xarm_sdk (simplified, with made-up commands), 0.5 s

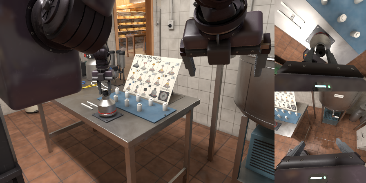R 272 -420 1154, 66 15 -73, 30 -95 8, 110. L 448 253 902, 0 0 -100, 58 -82 0, 42. Base. Camera -118 -564 1250, 66 67 -34, 70 -71 -4
right.set_servo_cartesian([271.9, -420.3, 1153.9, 173.8, -42.5, 21.8])
right.set_gripper_position(850)
left.set_servo_cartesian([447.8, 252.5, 902.0, 180.0, 0.1, 35.3])
left.set_gripper_position(324)
base.move(0.0, 0.0, 0.0)

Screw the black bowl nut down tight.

right.set_servo_cartesian([271.7, -420.1, 1154.1, 173.8, -42.6, 21.7])
left.set_servo_cartesian([448.1, 252.0, 901.7, 180.1, -0.1, 96.4])
base.move(0.1, 0.0, 0.0)
